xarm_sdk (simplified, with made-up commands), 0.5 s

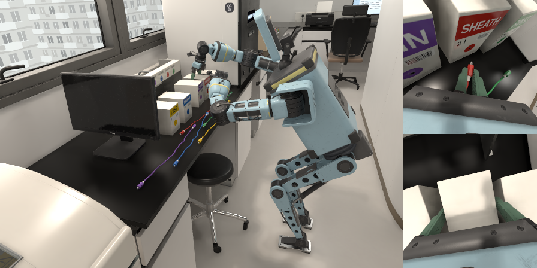R 732 -167 976, 32 -2 -95, 1 -100 2, 107. L 592 -127 903, 43 -59 -68, -69 -70 17, 12. Base. Camera -9 1517 1504, 35 -82 -45, -93 -37 -6
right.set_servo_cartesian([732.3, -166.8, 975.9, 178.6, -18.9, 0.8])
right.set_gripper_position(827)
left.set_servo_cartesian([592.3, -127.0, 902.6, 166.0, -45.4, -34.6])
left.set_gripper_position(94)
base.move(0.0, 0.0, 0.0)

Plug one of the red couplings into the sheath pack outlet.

right.set_servo_cartesian([733.8, -166.5, 962.9, 180.9, -18.1, 0.0])
left.set_servo_cartesian([590.1, -123.4, 906.4, 154.8, -43.7, -7.4])
left.set_gripper_position(0)
base.move(-0.1, 0.1, 0.0)
